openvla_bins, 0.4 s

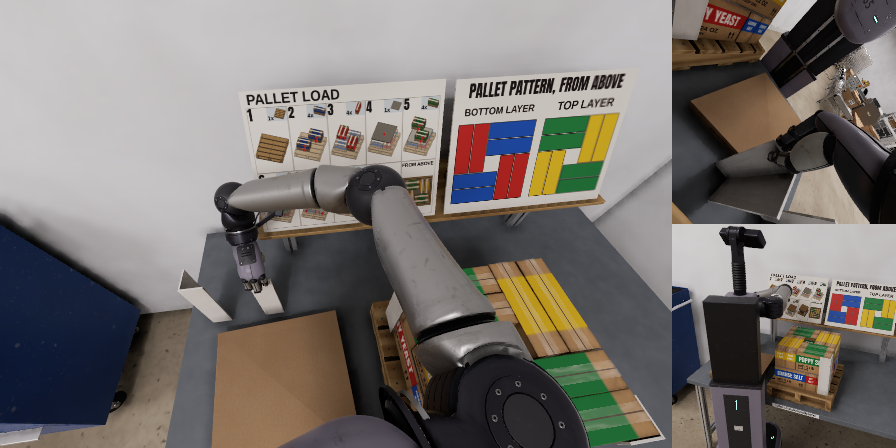R -167 131 617, 0 61 79, 25 77 -59, 0, tips 13 31 105, 17 44 106, 3 44 104, -11 41 103. Base. Head -23 53. Camera 786, 0 -60 -80

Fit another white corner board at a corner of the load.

132 104 99 129 131 132 0 128 128 128 128 127 127 128 127 128 129 127 127 128 128 128 128 128
